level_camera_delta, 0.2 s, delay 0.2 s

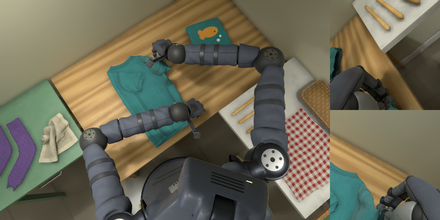R -25 1080 527, -7 100 -5, -44 1 90, 0, tips 16 50 120, 23 57 126, 4 55 125, -13 49 122, -28 51 110. L 123 1140 276, -12 99 -7, -82 -14 -55, 0, tips 12 -49 121, 20 -54 126, 2 -57 126, -13 -48 122, -27 -50 110. Base. Camera 1990, 0 96 26, 100 0 0

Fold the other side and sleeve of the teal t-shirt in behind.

R498498499501499499500t504524485i496477490m500491496r500501500l500500500 L499499499500500500500t507475485i500521490m502513493r500499500l500500500 B500500500
